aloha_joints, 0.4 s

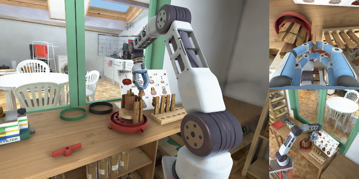R joints 66 33 81 -4 91 83, 470 -484 195, -23 35 -91, -85 -53 1, 3, tips 19 -9 146, 18 11 146, -18 5 146, -18 -5 146. Torso joints 427. Camera 498 414 437, 2 -96 -28, -100 -4 7
[1.154, 0.579, 1.409, -0.069, 1.582, 1.443, 0.03, 0.019, -0.009, 0.146, 0.018, 0.011, 0.146, -0.018, 0.005, 0.146, -0.018, -0.005, 0.146, 0.427]

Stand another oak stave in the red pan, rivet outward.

[1.074, 0.594, 1.385, 0.243, 1.521, 2.132, 0.00, 0.019, 0.004, 0.141, 0.018, -0.008, 0.138, -0.018, -0.010, 0.137, -0.018, 0.010, 0.137, 0.427]
